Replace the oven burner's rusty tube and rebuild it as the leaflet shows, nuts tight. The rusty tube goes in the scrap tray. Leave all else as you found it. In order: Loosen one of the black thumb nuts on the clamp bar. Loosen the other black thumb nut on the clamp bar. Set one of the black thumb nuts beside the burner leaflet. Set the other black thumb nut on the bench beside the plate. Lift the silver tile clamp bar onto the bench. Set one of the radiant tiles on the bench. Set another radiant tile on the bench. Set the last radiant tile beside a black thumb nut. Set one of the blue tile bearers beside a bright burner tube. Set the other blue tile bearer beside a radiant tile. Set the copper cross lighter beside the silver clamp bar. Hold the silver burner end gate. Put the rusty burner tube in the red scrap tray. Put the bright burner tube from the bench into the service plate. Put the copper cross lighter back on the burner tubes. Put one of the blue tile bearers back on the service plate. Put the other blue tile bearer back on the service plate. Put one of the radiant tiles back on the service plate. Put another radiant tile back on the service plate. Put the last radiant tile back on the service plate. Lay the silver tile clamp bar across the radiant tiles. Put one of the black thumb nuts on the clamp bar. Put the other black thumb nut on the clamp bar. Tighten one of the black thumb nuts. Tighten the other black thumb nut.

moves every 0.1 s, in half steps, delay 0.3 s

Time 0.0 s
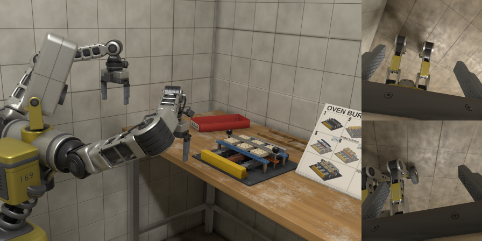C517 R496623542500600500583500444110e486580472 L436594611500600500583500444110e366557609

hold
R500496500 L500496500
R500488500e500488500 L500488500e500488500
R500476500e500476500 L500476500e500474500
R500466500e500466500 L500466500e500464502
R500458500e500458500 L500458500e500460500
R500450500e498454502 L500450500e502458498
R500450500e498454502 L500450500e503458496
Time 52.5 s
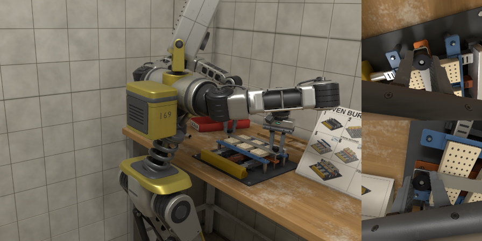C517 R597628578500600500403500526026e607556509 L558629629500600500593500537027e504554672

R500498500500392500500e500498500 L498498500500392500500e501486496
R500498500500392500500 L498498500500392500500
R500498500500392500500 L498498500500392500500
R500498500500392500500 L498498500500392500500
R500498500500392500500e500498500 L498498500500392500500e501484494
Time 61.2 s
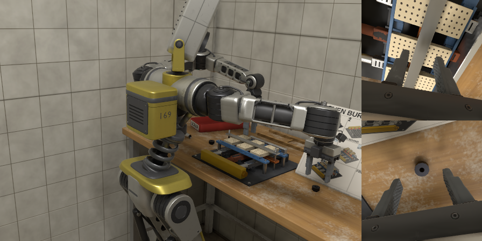C517 R626638540500600500561500421065e595567477 L577622605500600500577500564040e525553653

hold
L500500500
L500502500
L500516500
L502532500
L502536500
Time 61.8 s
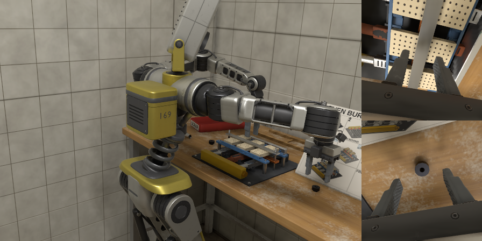C517 R626638540500600500561500421065e595567477 L577623604500600500579500561040e526553652

L502530500
L500522500
L500512500
hold
hold
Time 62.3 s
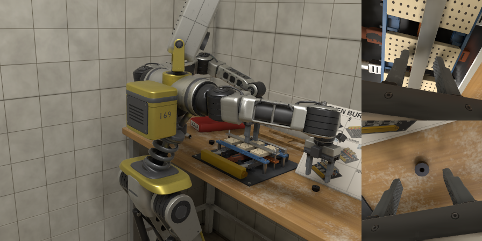C517 R626638540500600500561500421065e595567477 L578631604500600500579500561040e527558652

L500500500500500502460
hold
L500500500500500500500
hold
L500498500
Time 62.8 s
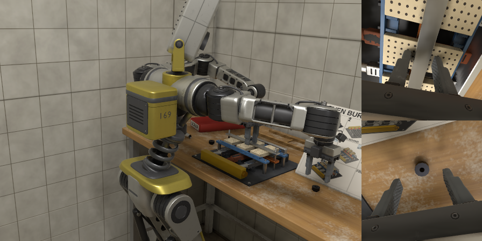C517 R626638540500600500561500421065e595567477 L578632604500600500579500561023e527558652

L500482500
R498498502 L500462500
R490490515 L501450504
R477480529e508488513 L502452514
R464468549e515482523 L506472539
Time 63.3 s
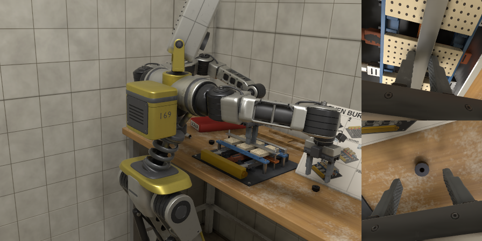C517 R626638540499600500561500421065e595567477 L578629604500600500579500561023e526556652

R454460564e521482534 L509494562
R447458571e525478546 L512512583
R444458574 L514518595
R442462576500500500500 L515520597
R439468578 L513522597
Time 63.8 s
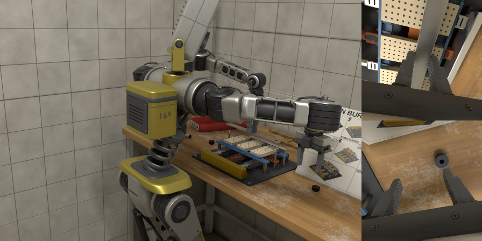C517 R617630553500600500561500421065e600563485 L579622614500600500579500561023e522555657

R439480580 L513526597
R439492582e519476584 L514530595
R439500578 L512536593e488522512
R445506570 L510542591e493522507
R460514552 L510546582
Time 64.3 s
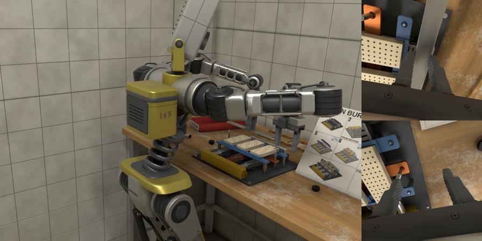C517 R600622574500600500561500421065e607556506 L583629641500600500579501561023e516561664

R477518531 L507548572
R490510513 L504540551
L502530529
L502514510
hold
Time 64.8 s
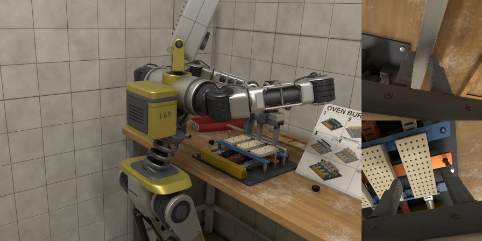C517 R589625589500600499561500421065e608556521 L586642664500600500579501561023e516570665

hold
R500500500
hold
hold
hold
hold
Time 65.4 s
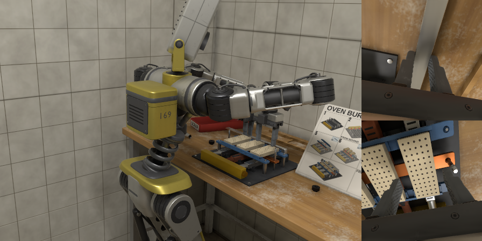C517 R589625589500600500561500421065e608556521 L586645666500600500579500561023e516571664

hold
R500518500 L498506498
R500536500 L498516498
R500540500 L500520500
R500536500 L500518500
R500524500 L500514500
R500512498 L500508500
R500504500 L500502500
